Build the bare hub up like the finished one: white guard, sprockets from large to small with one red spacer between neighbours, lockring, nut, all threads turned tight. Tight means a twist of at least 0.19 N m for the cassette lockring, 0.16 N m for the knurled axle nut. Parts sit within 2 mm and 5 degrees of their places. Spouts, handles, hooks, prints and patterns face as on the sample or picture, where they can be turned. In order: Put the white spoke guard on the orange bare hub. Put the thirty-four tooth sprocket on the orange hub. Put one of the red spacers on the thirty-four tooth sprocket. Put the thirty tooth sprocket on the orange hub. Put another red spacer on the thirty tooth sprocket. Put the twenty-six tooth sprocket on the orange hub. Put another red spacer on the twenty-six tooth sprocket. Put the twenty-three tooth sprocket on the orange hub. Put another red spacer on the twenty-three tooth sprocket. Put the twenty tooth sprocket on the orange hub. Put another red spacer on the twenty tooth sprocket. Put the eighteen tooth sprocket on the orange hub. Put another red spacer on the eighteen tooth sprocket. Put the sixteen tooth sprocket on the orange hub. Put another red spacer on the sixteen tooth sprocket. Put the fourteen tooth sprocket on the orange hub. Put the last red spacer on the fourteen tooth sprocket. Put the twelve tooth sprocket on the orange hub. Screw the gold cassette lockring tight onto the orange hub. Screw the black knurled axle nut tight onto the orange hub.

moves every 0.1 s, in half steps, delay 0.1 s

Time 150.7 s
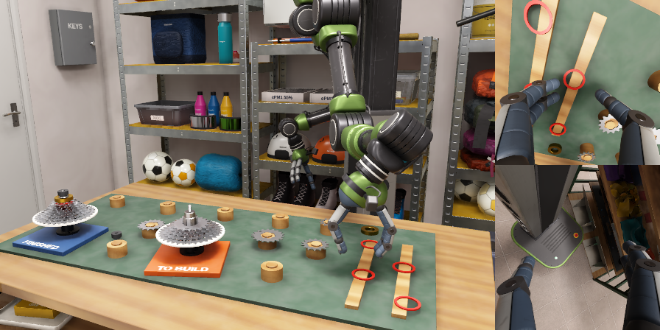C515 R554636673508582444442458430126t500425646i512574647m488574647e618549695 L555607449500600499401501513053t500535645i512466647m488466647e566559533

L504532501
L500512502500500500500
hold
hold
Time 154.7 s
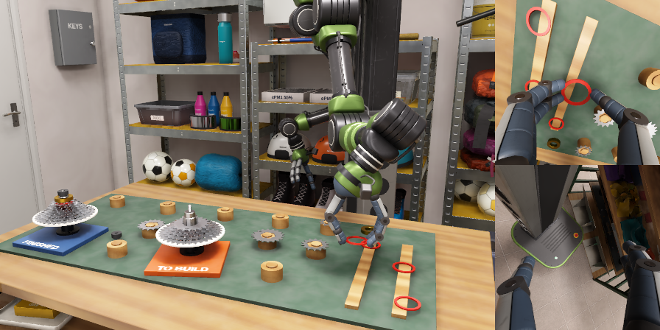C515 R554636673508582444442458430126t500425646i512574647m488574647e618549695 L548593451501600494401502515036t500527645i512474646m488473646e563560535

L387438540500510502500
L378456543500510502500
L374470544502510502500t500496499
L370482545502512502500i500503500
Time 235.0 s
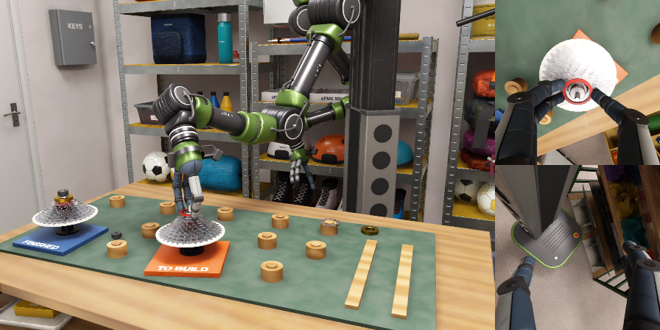C515 R553636673508582444442458430126t500425646i512574647m488574647e618549695 L466591478500600502545501411037t500528645i512474647m488474647e521556548

hold
L500502502t500496500i500504499m500504499
L502500502t500499500i500501500m500501500
Lt500501500i500499500m500499500
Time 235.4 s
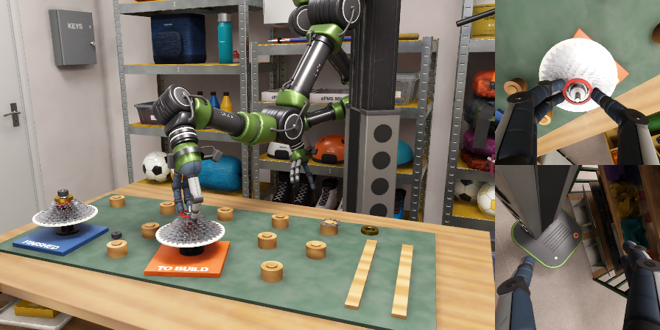C515 R553636673508582444442458430126t500425646i512574647m488574647e618549695 L465592478500600502545501411037t500528645i512474647m488474647e521556548

Lt500502500i500498500m500498500
Lt500503500i500496500m500496500
Lt500504500i500495500m500495500
Lt500505500i500494500m500493500
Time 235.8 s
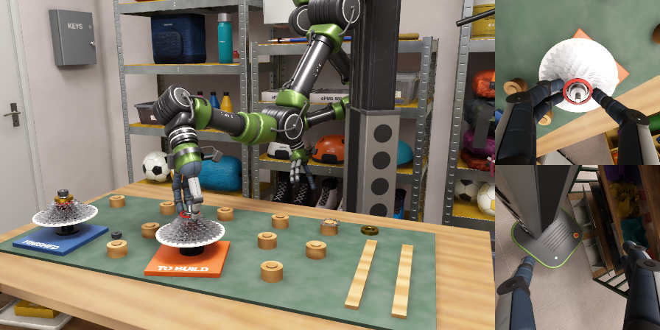C515 R553636673508582444442458430126t500425646i512574647m488574647e618549695 L465592478500600501545501411042t500531645i512471647m488471647e521556548

Li500495500
hold
hold
Lt500501500
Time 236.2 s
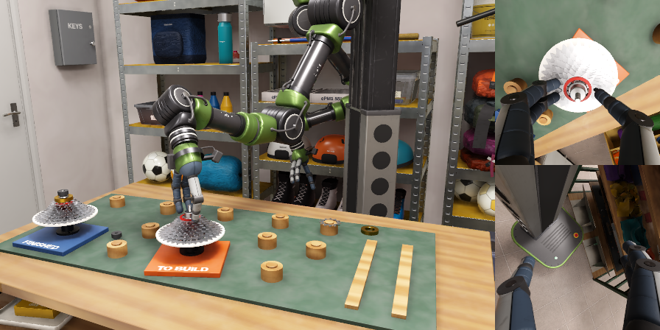C515 R553636673508582444442458430126t500425646i512574647m488574647e618549695 L465592478500600502545501411053t500535645i512466647m488466647e521556548

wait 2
L502490502t500503500i500497500m500498500
L506482503
L521478508i500498500m500498500
L542480516
L572486527
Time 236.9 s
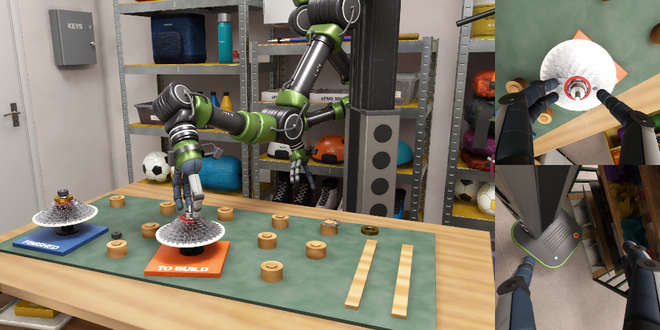C515 R553636673508582444442458430126t500425646i512574647m488574647e618549695 L467590479500600501545501411057t500538645i512464647m488464647e523557548

L599492536
L616496542500502500500
L622498543
L622498545
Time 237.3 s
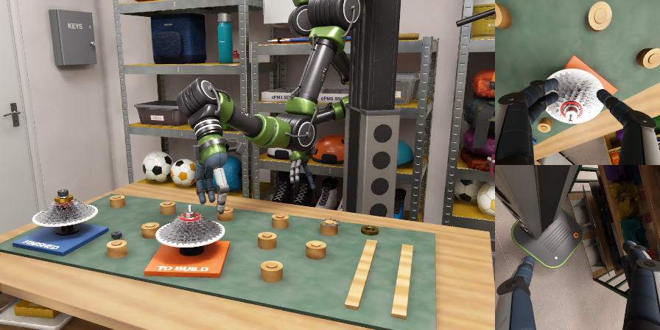C515 R553636673508582444442458430126t500425646i512574647m488574647e618549695 L484589485499600501545501411057t500538645i512464647m488464647e536566557

L620498544500500500500
L618498544
L618500542
L618502542500502498500
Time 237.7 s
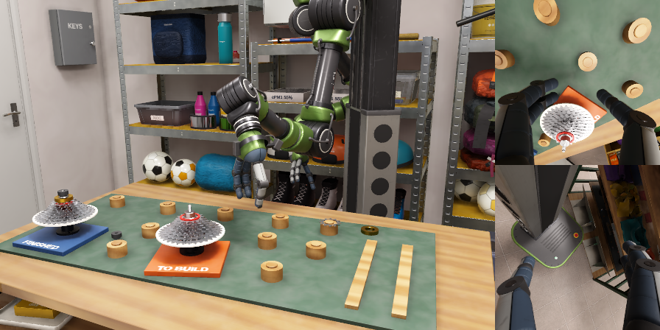C515 R554636673508582444442458430126t500425646i512574647m488574647e618549695 L505589492499600501544501410057t500538645i512464647m488464647e550571567

L620506542
L618510544
L618516544
L614526543
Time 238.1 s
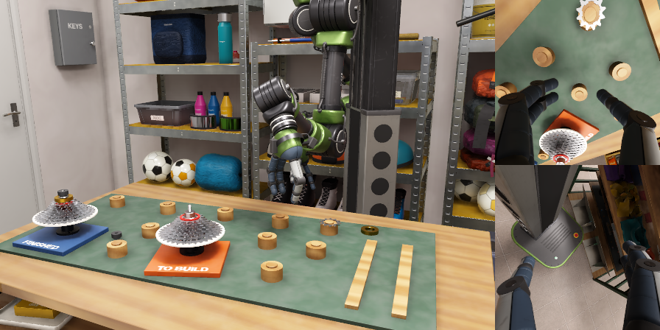C515 R554636673508582444442458430126t500425646i512574647m488574647e618549695 L526590500499600501544501410057t500538645i512464647m488464647e562573581

L610538541500502500500
L597556536
L580570529
L551568520
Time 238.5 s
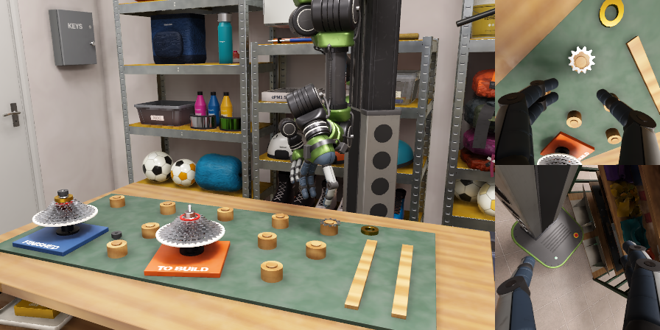C515 R554636673508582444442458430126t500425646i512574647m488574647e618549695 L545597507498600501543502410057t500538645i512464647m488464647e569572598

L527554509
L509532504
hold
L500504500
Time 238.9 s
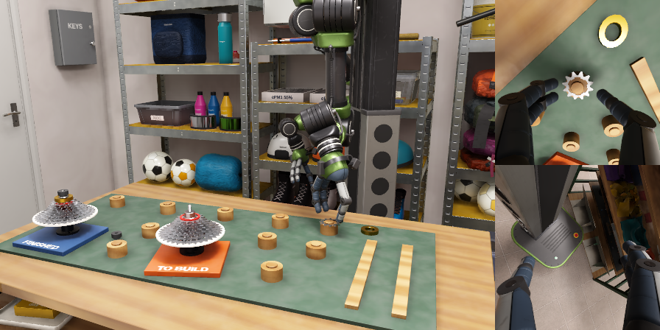C515 R554636673508582444442458430126t500425646i512574647m488574647e618549695 L550606509499600501543502410057t500538645i512464647m488464647e570571603

hold
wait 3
L498500500
L496500497
hold
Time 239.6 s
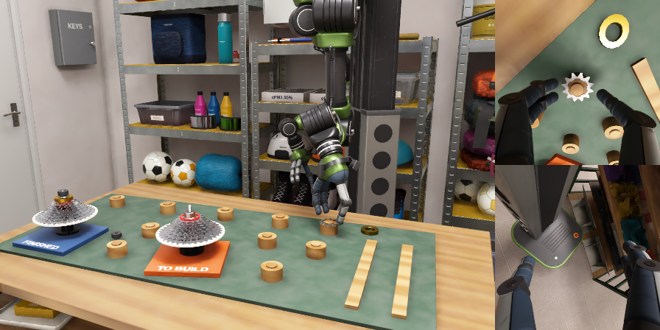C515 R554636673508582444442458430126t500425646i512574647m488574647e618549695 L550606508499600501543501410057t500538645i512464647m488464647e570571603

hold
L500500500
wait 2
L500508502
L500518502
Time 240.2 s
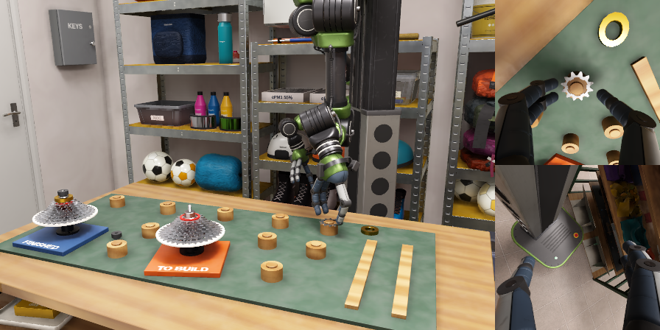C515 R554636673508582444442458430126t500425646i512574647m488574647e618549695 L549607508499600501543501410057t500538645i512464647m488464647e570571603

L500522502
L500520502
L500514500
L500510500
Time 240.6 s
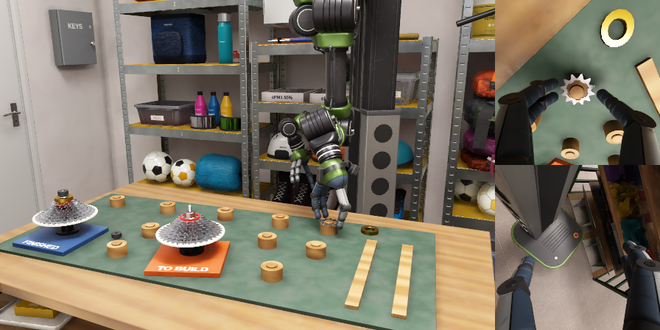C515 R554636673508582444442458430126t500425646i512574647m488574647e618549695 L549610508499600501543501410057t500538645i512464647m488464647e570571603

hold
hold
hold
Lt500492500i500508500m500505500
Lt500490500i500510500
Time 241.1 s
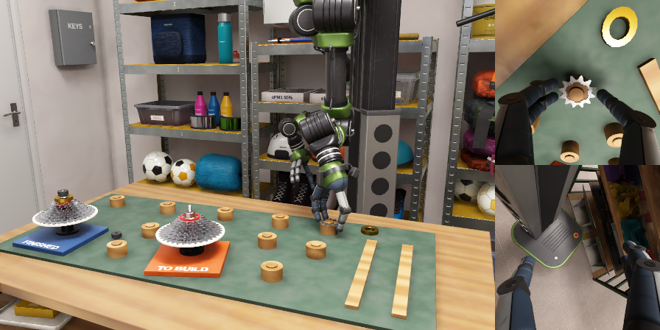C515 R554636673508582444442458430126t500425646i512574647m488574647e618549695 L549611508499600501543501410057t500538645i512464647m488464647e570571604

Lt500495500i500505500m500505500
Lt500501500i500500499m500505500
Lt500497499i500503499m500502499
Lt500493499i500505499m500503499
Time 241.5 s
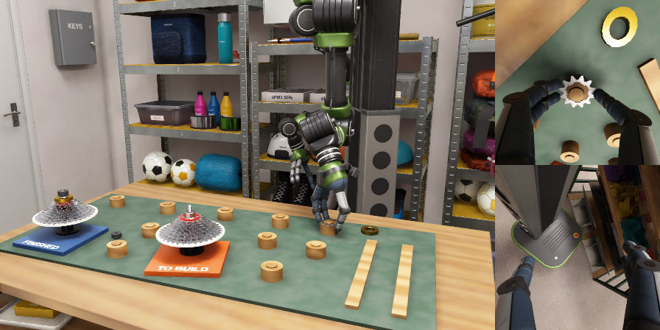C515 R554636673508582444442458430126t500425646i512574647m488574647e618549695 L549611508499600501543501410049t500534646i512468647m488468647e570571604

hold
hold
L498486502
L494468501
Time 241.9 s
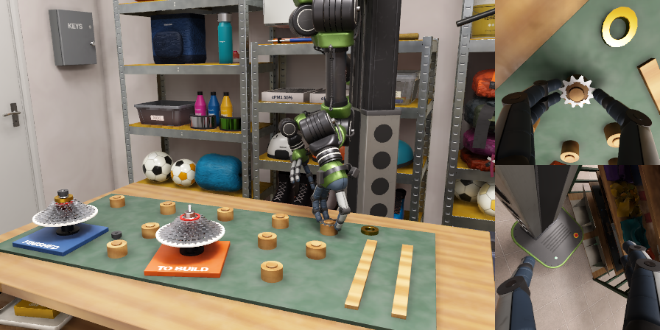C515 R554636673508582444442458430126t500425646i512574647m488574647e618549695 L549611508499600501543501410047t500532645i512468647m488467646e570571604

L486436497500502500500m500504500
L477410494500504500500
L452400483500510500500
L429408475500516500500
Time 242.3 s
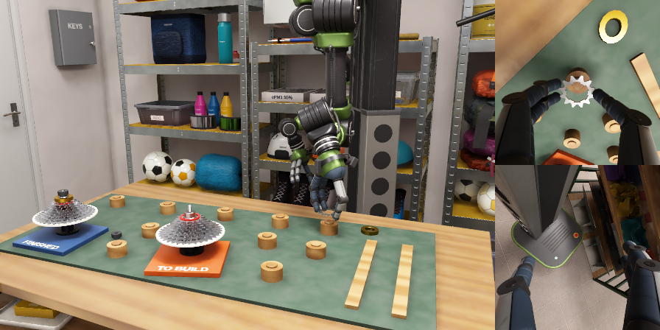C515 R554636673508582444442458430126t500425646i512574647m488574647e618549695 L547599508499600501541501409047t500532645i512468647m488467647e569572597

L406428467500522498500
L391446462500524500500
L383464460500526500500
L379474460500526500500
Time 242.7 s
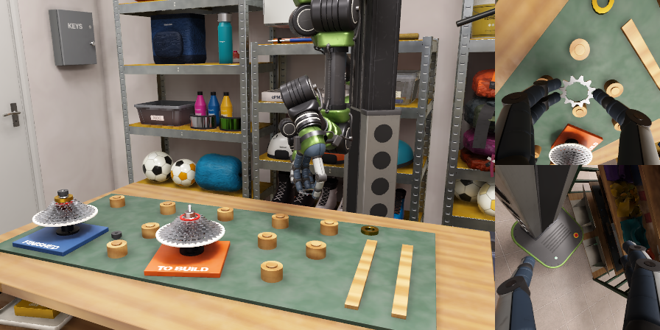C515 R554636673508582444442458430126t500425646i512574647m488574647e618549695 L530587501500600501529501404047t500532645i512468647m488467647e562573581

L379484460500526500500
L379490460500526502500
L379494460500526502500
L379496460500528502500
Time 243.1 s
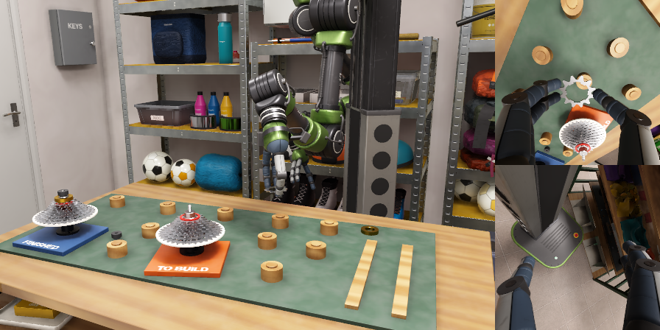C515 R554636673508582444442458430126t500425646i512574647m488574647e618549695 L509585494500600501514501401047t500532645i512468647m488468647e551571568

L378498457500528502500
L378500457500528502500
L380498458500526502500
L379500460500526502500
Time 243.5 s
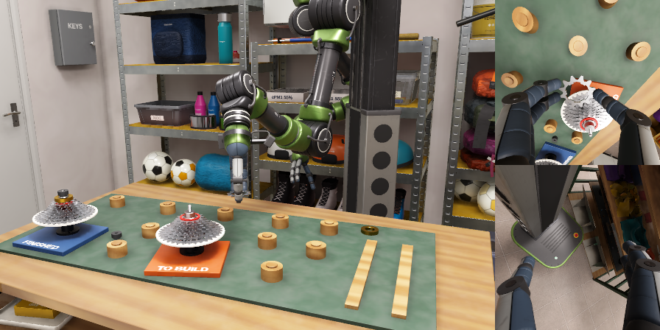C515 R554636673508582444442458430126t500425646i512574647m488574647e618549695 L487585486501600501497501400047t500532645i512468647m488468647e539567558

L385504461500526502500
L397512465500524502500
L431524477
L467532490
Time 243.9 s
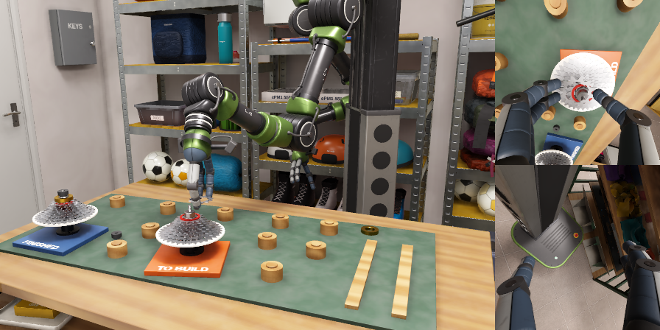C515 R553636673508582444442458430126t500425646i512574647m488574647e618549695 L467586479501600502482502402047t500532645i512468647m488468647e528560550

L494528499498502502500
hold
hold
hold
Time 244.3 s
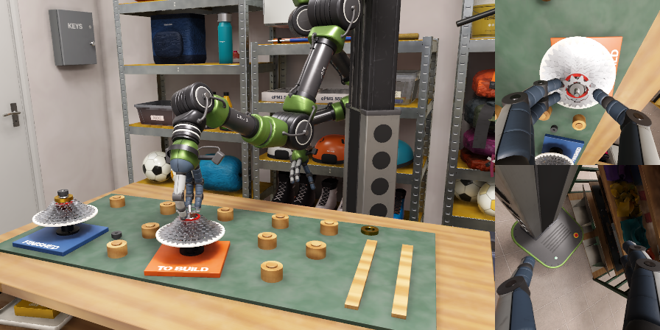C515 R553636673508582444442458430126t500425646i512574647m488574647e618549695 L465590478500600501480501402047t500532645i512468647m488468647e528561551

hold
hold
hold
L506496503
hold
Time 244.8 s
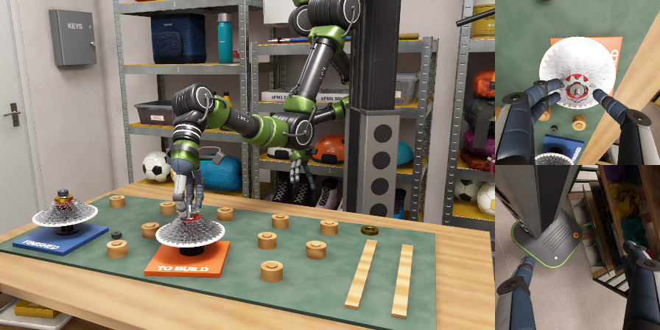C515 R553636673508582444442458430126t500425646i512574647m488574647e618549695 L465590478500600501480501402047t500532645i512468647m488468647e529561551

hold
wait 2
L502500502500498500500
L500504500
L500506500
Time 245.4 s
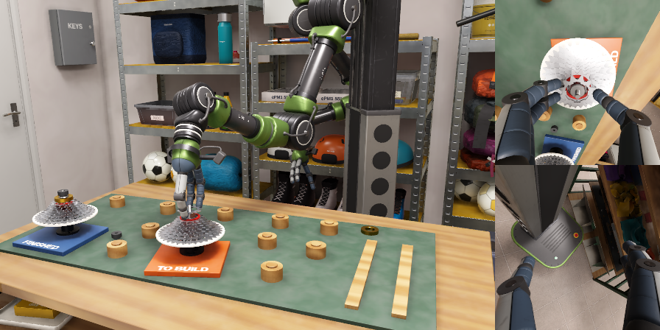C515 R553636673508582444442458430126t500425646i512574647m488574647e618549695 L465590478500600501480501402047t500532645i512468647m488468647e529561551

L502506500
hold
hold
L502498502
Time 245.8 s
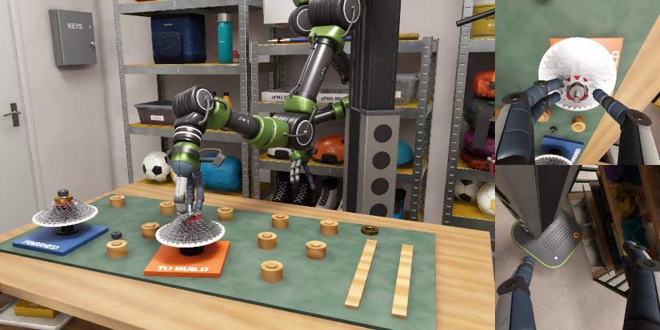C515 R553636673508582444442458430126t500425646i512574647m488574647e618549695 L465592478500600501481501402047t500532645i512468647m488468647e529561551

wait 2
L502500502
hold
L502502502
Lt500496499i500504499m500503499
L502500502t500499500i500501500m500501500
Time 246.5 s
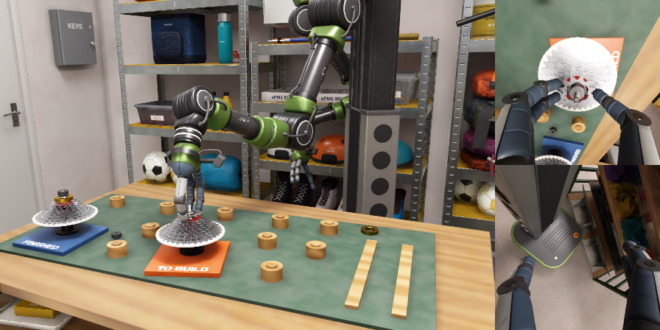C515 R553636673508582444442458430126t500425646i512574647m488574647e618549695 L465592478500600501481501402047t500532645i512468647m488468647e529561551

Lt500501500i500499500m500499500
Lt500502500i500498500m500498500
Lt500503500i500496500m500496500
Lt500504500i500496500m500496500
Lt500504500i500497500m500497500
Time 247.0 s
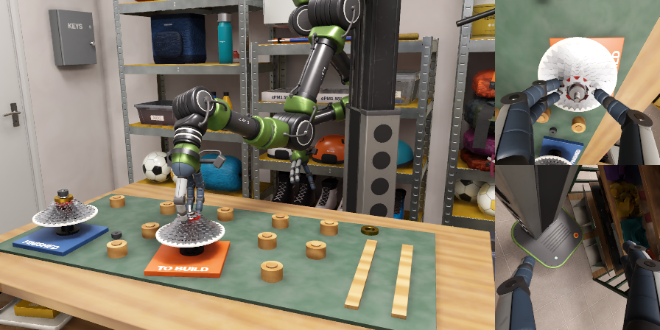C515 R553636673508582444442458430126t500425646i512574647m488574647e618549695 L465592478500600501481501402052t500534646i512465647m488465647e529561551

hold
hold
hold
L502490502
L506484503500498500500
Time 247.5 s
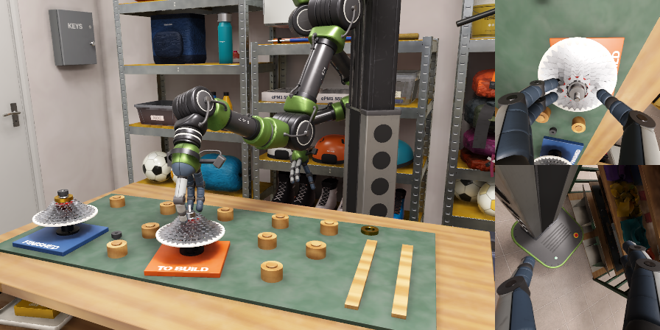C515 R553636673508582444442458430126t500425646i512574647m488574647e618549695 L465592478500600501481501402057t500538646i512463647m488463647e529561551

L523478508500496500500
L546480513500492500500t500496500i500504500m500504500
L580486521500488500500t500497500i500502500m500503500
L607492528500484500500t500497500i500503500m500503500
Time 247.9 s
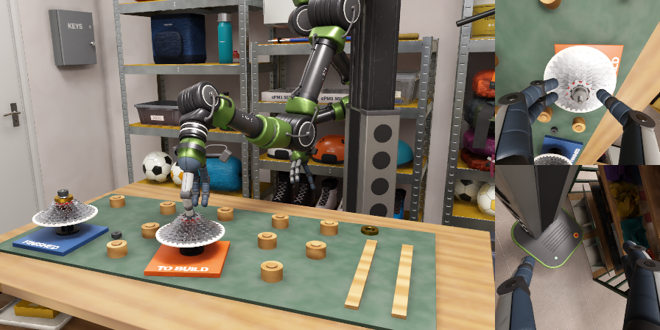C515 R553636673508582444442458430126t500425646i512574647m488574647e618549695 L472589480500600501485501401053t500536646i512465647m488465647e532563553

L622496535500482500500t500497500i500502500m500502500
L628498536500482500500t500494499i500505499m500504499
L626498535500482498500t500498500i500502500m500502500
L626500535500482498500t500501500m500501500
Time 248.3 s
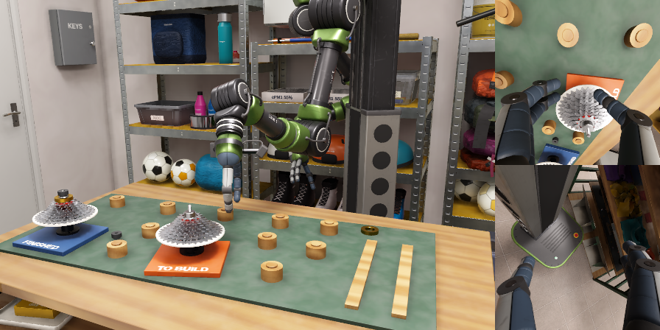C515 R554636673508582444442458430126t500425646i512574647m488574647e618549695 L494589485499600501496501400046t500531645i512468646m488468646e545569562

L624498533500480498500i500499500
L626500535500480498500i500499500
L626498533500480498500
L626500535500482500500
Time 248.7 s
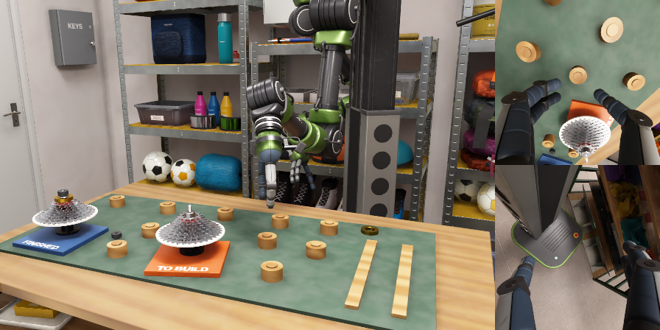C515 R554636673508582444442458430126t500425646i512574647m488574647e618549695 L516589491500600501508501400049t500534645i512468646m488468647e556573573

L624502533500482500500
L624504535500482498500
L624508533500480498500
L622512533500480498500
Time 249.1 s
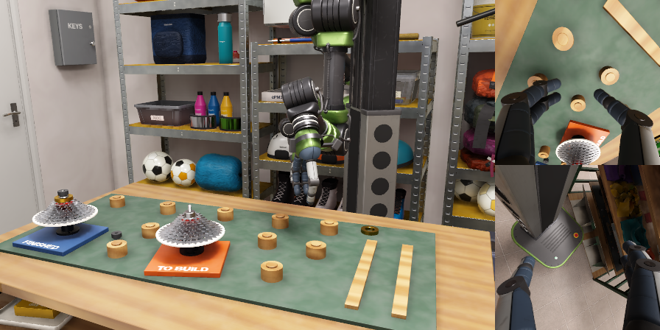C515 R554636673508582444442458430126t500425646i512574647m488574647e618549695 L538589497499600501519501402049t500534645i512467646m488468647e564573585

L622520533500480498500
L620526532500482498500
L618538534500482498500
L610550530500484498500
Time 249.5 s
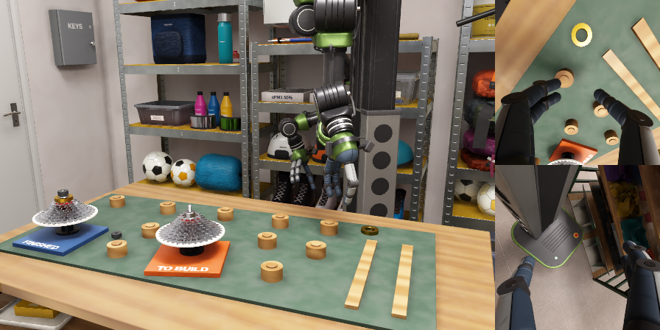C515 R554636673508582444442458430126t500425646i512574647m488574647e618549695 L559594503499600501530501405049t500534645i512467646m488468647e565572598

L595570527500486500500
L576582520500488500500
L548576515
L525558507498496498500
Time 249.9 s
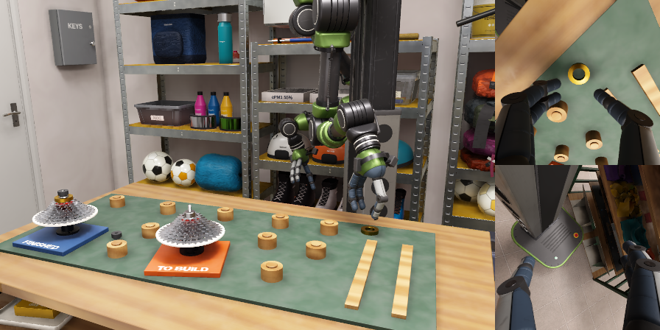C515 R554636673508582444442458430126t500425646i512574647m488574647e618549695 L574607507499600501537502407049t500534645i512467646m488468647e561570606

L508534503
hold
hold
L500500500
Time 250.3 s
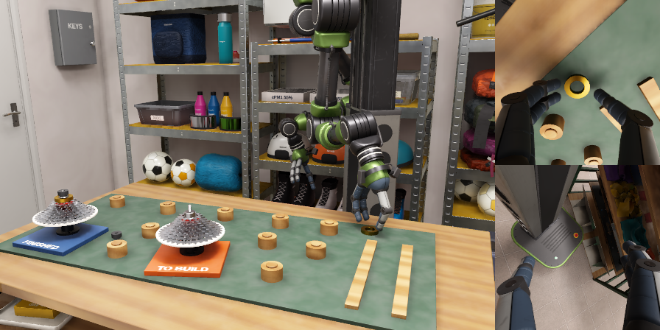C515 R554636673508582444442458430126t500425646i512574647m488574647e618549695 L575611507500600501538501407049t500534645i512467646m488468647e560570608

hold
hold
hold
L498500500
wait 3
L498510500
L498518500
L500522500
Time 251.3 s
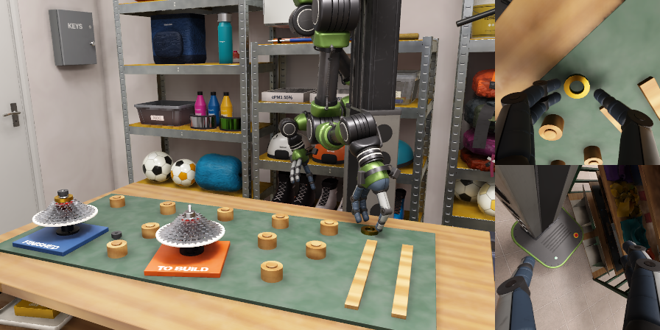C515 R554636673508582444442458430126t500425646i512574647m488574647e618549695 L574613507500600501538501407049t500534645i512467646m488468647e561570608

L500520500
L500514500
L500510502
hold
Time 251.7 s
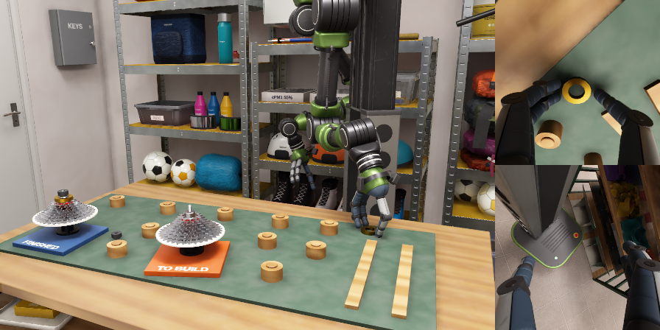C515 R554636673508582444442458430126t500425646i512574647m488574647e618549695 L574615507500600500538501407049t500534645i512467646m488468647e561570608

hold
Lm500499500
Lt500492500i500508500m500505500
Lt500489500i500510500
Li500506500
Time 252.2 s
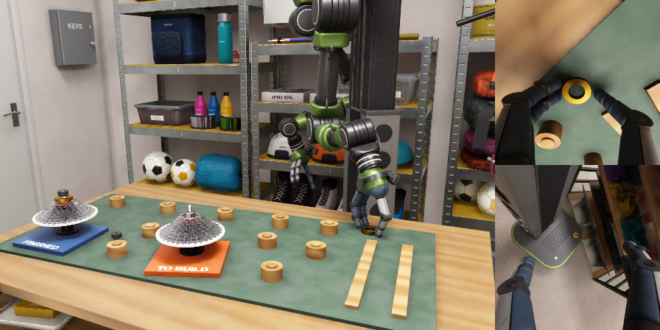C515 R554636673508582444442458430126t500425646i512574647m488574647e618549695 L574615507500600500538500407042t500531646i512472646m488470647e561570608

L500504502502500500500t500495500i500505500m500505500
Lt500500499i500499500m500505500
Lm500505500
Lt500495499i500502500m500501500
Lt500491498i500504499m500502499
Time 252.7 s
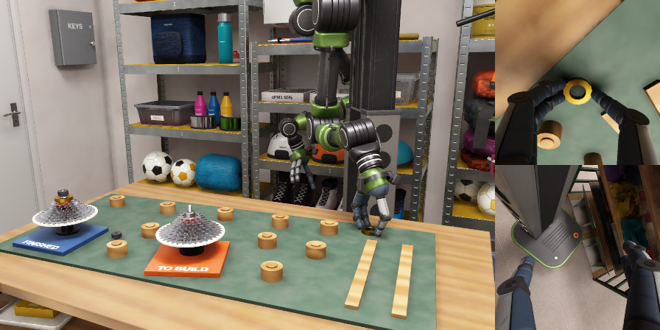C515 R554636673508582444442458430126t500425646i512574647m488574647e618549695 L574615507500600500538500407037t500529645i512474647m488475647e561570608

L500502500m500501499
Li500505499m500502499
L498500500t500494499m500503499
L498498502m500504499
L500494502
L500490500t500497500i500504499m500502500
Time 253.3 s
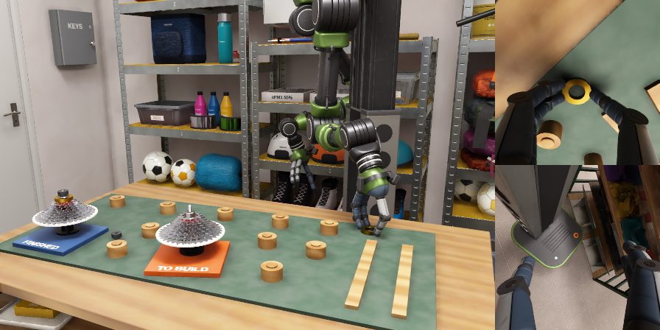C515 R554636673508582444442458430126t500425646i512574647m488574647e618549695 L574615507500600501538501407035t500527645i512474647m488474646e561570608

L500488500
hold
Lt500496499
hold
